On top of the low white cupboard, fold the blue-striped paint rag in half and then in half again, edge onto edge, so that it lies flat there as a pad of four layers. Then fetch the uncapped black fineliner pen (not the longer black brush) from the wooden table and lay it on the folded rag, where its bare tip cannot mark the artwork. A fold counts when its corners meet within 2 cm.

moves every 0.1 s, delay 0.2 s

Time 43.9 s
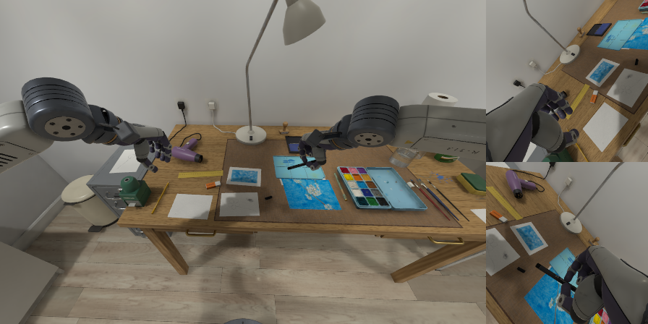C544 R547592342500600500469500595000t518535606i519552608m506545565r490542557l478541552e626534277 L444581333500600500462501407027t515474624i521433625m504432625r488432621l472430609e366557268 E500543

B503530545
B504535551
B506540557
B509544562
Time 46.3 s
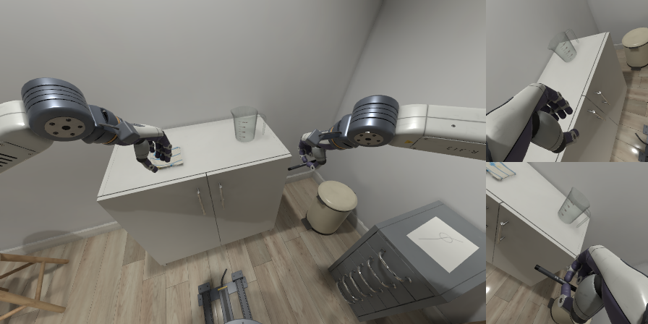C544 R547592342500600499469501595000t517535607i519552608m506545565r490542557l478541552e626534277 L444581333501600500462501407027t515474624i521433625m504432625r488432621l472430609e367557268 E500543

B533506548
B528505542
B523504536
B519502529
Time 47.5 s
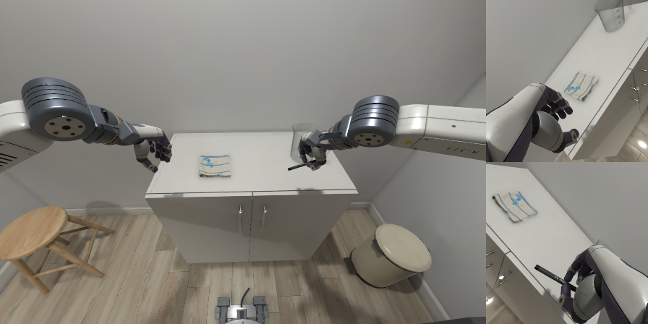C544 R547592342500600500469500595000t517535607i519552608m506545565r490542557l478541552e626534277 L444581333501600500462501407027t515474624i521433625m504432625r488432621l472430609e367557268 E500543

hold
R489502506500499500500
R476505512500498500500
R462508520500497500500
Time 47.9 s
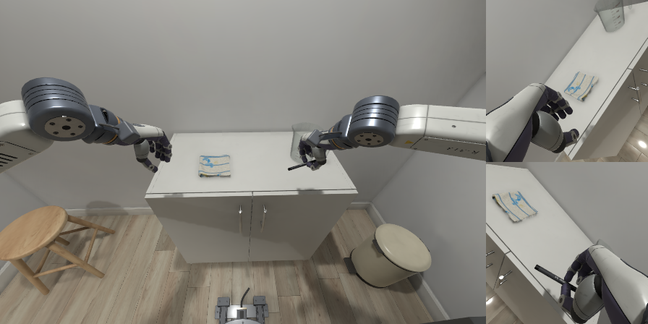C544 R547592342500600500469500595000t517535607i519552608m506545565r490542557l478541552e626534277 L444581333501600500462501407027t515474624i521433625m504432625r488432621l472430609e367557268 E500543

R454510525500497500500
R450511527500497500500e457495542
R448511527501497500500e454497540
R449511527501496500500e453500536
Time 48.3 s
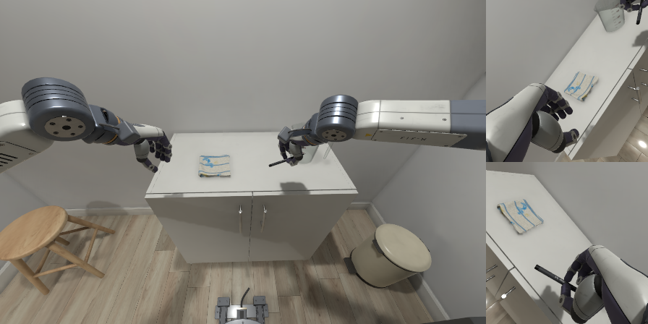C544 R531595351500600499465501594000t517535607i519552608m506545565r490542557l478541552e616532289 L444581333501600500462501407027t515474624i521433625m504432625r488432621l472430609e367557268 E500543

R449511527501496500500
R450511527500496500500
R450510527500497501500
R449510527501497501500
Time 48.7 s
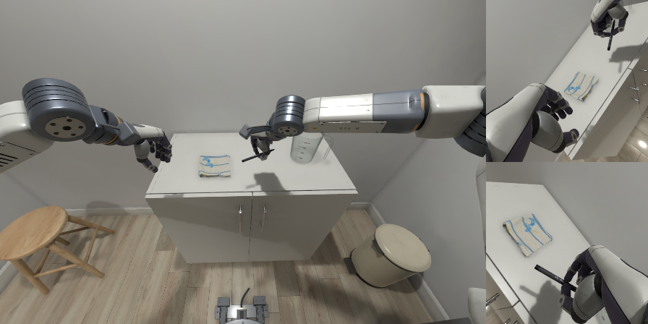C544 R510600362501600500460501592000t517535607i519552608m506545565r490542557l478541552e597532304 L444582333501600500462501407027t515474624i521433625m504432625r488432621l472430609e367558268 E500543

R450512527501497500500
R451517526501496500500
R454522525
R458532523501498501500
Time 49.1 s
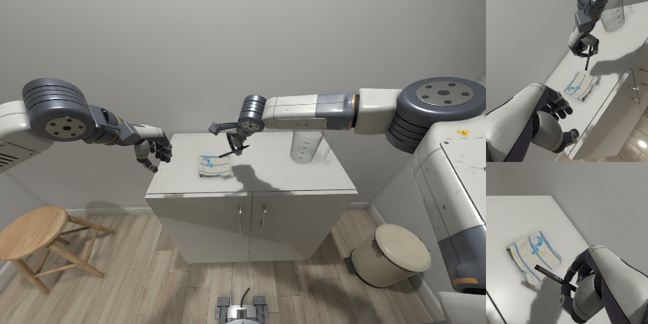C544 R490605372501600499456501590000t517535607i519552608m506545565r490542557l478541552e576538314 L444582333500600500462501407027t515474624i521433625m504432625r488432621l472430609e367558268 E500543

R464539521
R469546518501499500500
R474547515e462542499 Le500500501
R485538509e478539498
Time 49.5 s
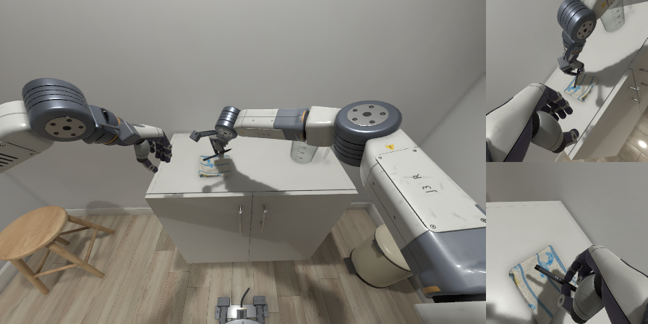C544 R473618381500600499454500589000t517535607i519552608m506545565r490542557l478541552e556549318 L444582333501600500462501407027t515474624i521433625m504432625r488432621l472430609e367558268 E500543

R495525504e492529498
R501515502e500518498
R501511500e500514499
hold
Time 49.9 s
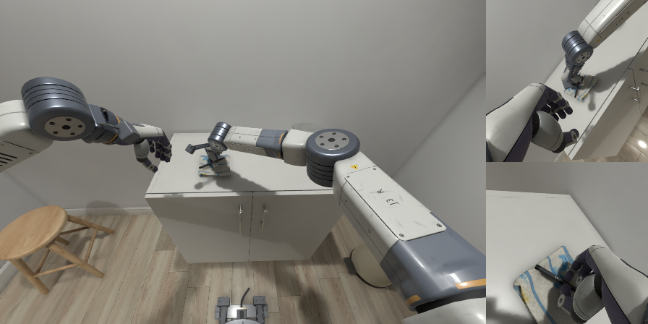C544 R467631384500600500453500588000t517535607i519552608m506545565r490542557l478541552e546563317 L444581333501600500462501407027t515474624i521433625m504432625r488432621l472430609e367558268 E500543

R501503500
hold
hold
hold
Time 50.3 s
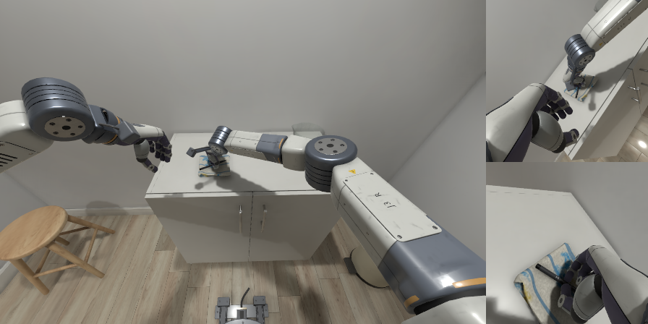C544 R468634384500600500453500588000t517535607i519552608m506545565r490542557l478541552e546567317 L444581333501600500462501407027t515474624i521433625m504432625r488432621l472430609e367557268 E500543

Rt500502499i500498498
Rt499500500i500499500
Rt500498500i500502500
Rt500495500i499504500
Rt501492501i499511500m500500502r500500502l500500502
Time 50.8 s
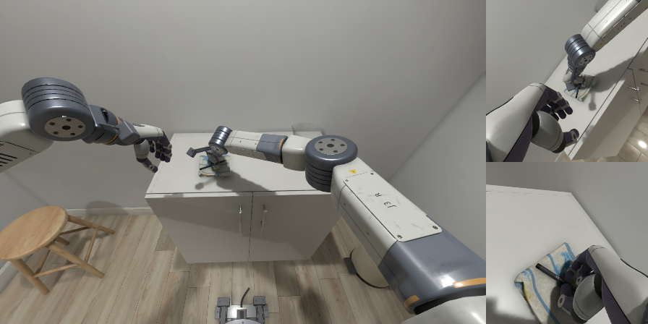C544 R468634384500600500453500588000t517534607i519553608m506545565r490542557l478541552e546567317 L444581333501600500462501407027t515474624i521433625m504432625r488432621l472430609e367557268 E500543

Rt501496500m500501504
Rt500500499m500499507r500498506l501498505
Rm500499506
R500497500t500502499m500499505r500500504l500500503
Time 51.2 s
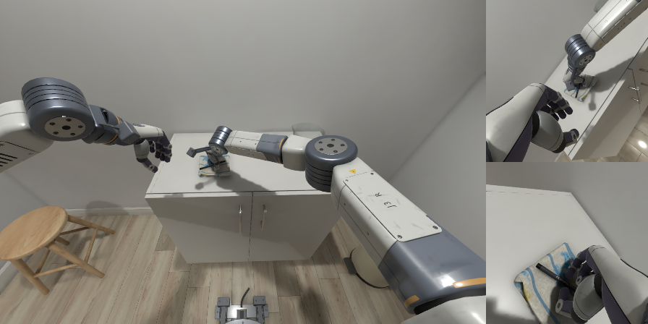C544 R468634384500600500453500588011t517528607i518563608m506545568r490542559l478541554e546567317 L444581333501600500462501407027t515474624i521433625m504432625r488432621l472430609e367557268 E500543

R500491500r500500502l500500502e503499500
R500479500r500500502e505499501
R500465500e507498501
R504455496500501500500r500500502l501500501e514489502
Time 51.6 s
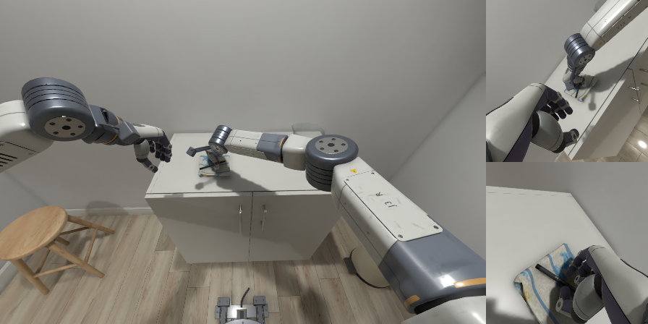C544 R468632384500600500453500588009t517530606i518564608m506544573r490541564l478540558e547566317 L444581333501600500462501407027t515474624i521433625m504432625r488432621l472430609e367557268 E500543

R511454489500502500500
R518460481500502500500
R525468475499503500500
R529475471499504500500
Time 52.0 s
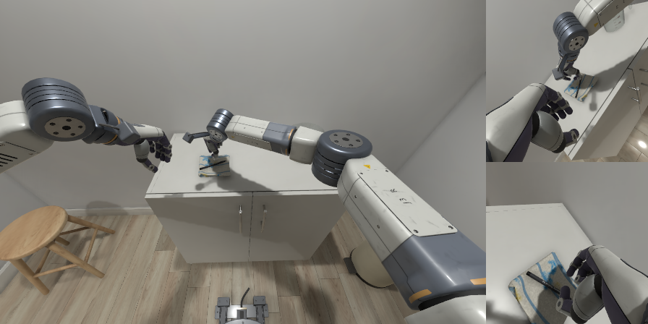C544 R469616382500600501454499589009t517530606i518564608m506544574r490541566l479539559e552562318 L444582333501600500462501407027t515474624i521433625m504432625r488432621l472430609e367557268 E500543

R531478468499504500500
R531478467499504500500
R531478468499504500500
R529480470499504500500
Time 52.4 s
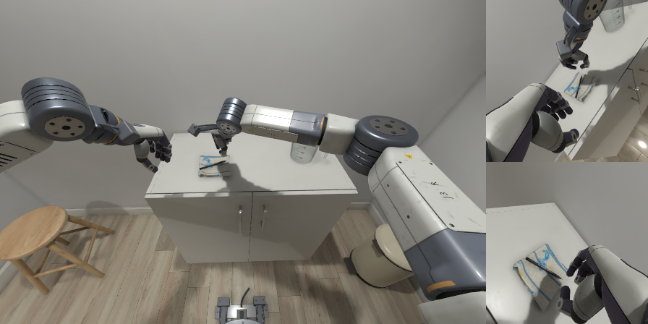C544 R480605371500600501459499591009t517530606i518564608m506544574r490541566l479539559e568555317 L444581333501600500462501407027t515474624i521433625m504432625r488432621l472430609e367557268 E500543

R525484474499504500500
R519488480499503499500
R514491486499502499500
R509495491
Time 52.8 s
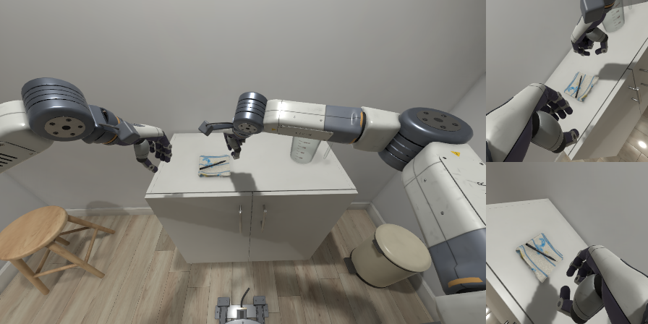C544 R493596358499600501465499594009t517530606i518564608m506544574r490541566l479539559e584549313 L444581333501600500462501407027t515474624i521433625m504432625r488432621l472430609e367557268 E500543

R504498496
hold
hold
hold
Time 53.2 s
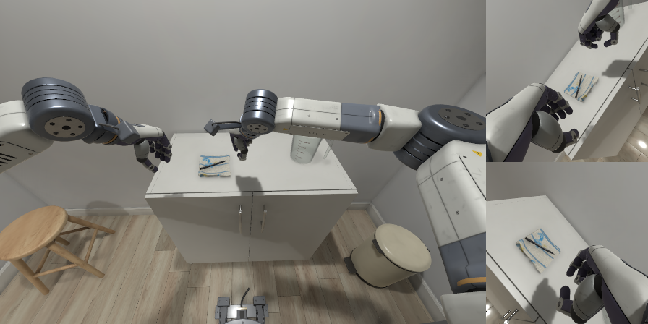C544 R496594355500600500466500594009t517530606i518564608m506544574r490541566l479539559e586548312 L444581333501600500462501407027t515474624i521433625m504432625r488432621l472430609e367557268 E500543

hold
hold
hold
hold
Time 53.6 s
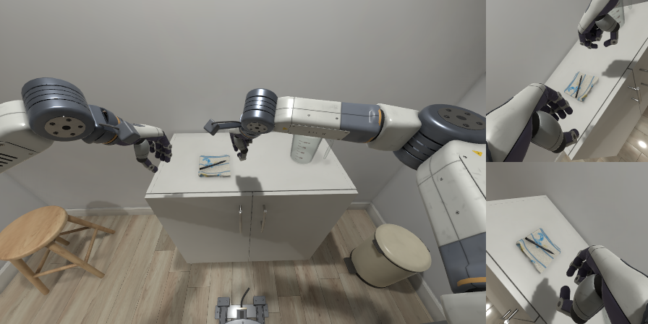C544 R496594355500600500466500594009t517530606i518564608m506544574r490541566l479539559e586548312 L444581333501600500462501407027t515474624i521433625m504432625r488432621l472430609e367557268 E500543

hold
hold
hold
hold
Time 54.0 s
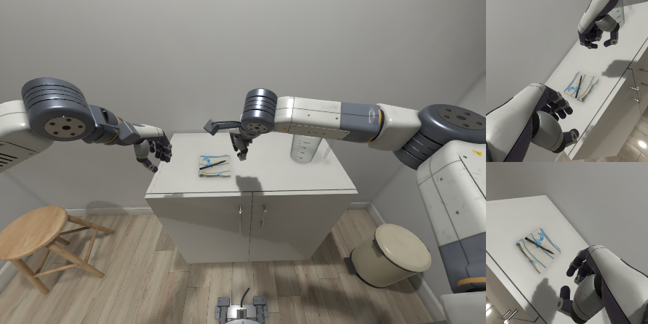C544 R496594355500600500466500594009t517530606i518564608m506544574r490541566l479539559e586548312 L444581333501600500462501407027t515474624i521433625m504432625r488432621l472430609e367557268 E500543

done
